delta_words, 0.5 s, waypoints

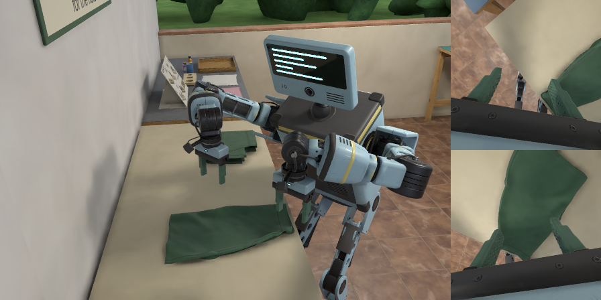R -65 685 1148, 0 100 1, -74 -1 68, 77. L 170 685 932, 1 100 0, -73 1 68, 77. Base. Camera 1764, -1 46 89, 100 3 0

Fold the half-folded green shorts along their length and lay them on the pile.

R right 2 up 1 L right 2 B496546414
